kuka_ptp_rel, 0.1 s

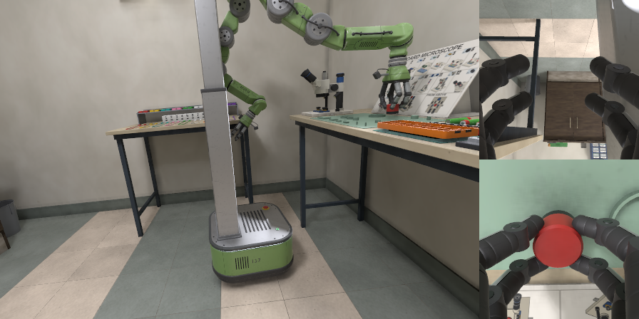R joints 15 32 10 43 148 104 47, 593 -332 873, 0 0 -100, 7 100 0, 22, tips 19 -19 145, 18 19 145, -18 15 145, -18 -17 144. L joints -9 -34 2 86 141 119 -128, -12 204 732, -67 8 -74, -11 -99 0, 50, tips 18 33 147, 18 -33 147, -18 -33 147, -18 33 147. Torso joints 841. Base. Camera -150 -1167 943, 11 96 -26, 99 -14 -8

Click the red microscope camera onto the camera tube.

R: PTP_REL {A1 -0.74, A2 -1.72, A3 1.46, A4 1.71, A5 -0.92, A6 1.95, A7 -0.18}
R: GRIP(7.0)
L: PTP_REL {A1 0.08, A2 -0.03, A3 -0.01, A4 0.02, A5 -0.01, A6 -0.06, A7 -0.03}
L: GRIP(50.2)
